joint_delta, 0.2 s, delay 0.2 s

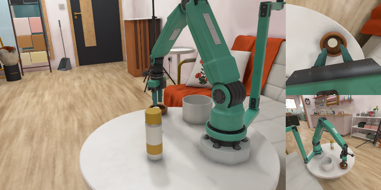R joints 20 26 111 43 -27, 403 -144 512, 0 0 -100, 13 -99 0, 43. Camera -251 732 931, 61 -72 -33, -77 -64 -5

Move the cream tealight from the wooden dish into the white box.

R497544497459501500
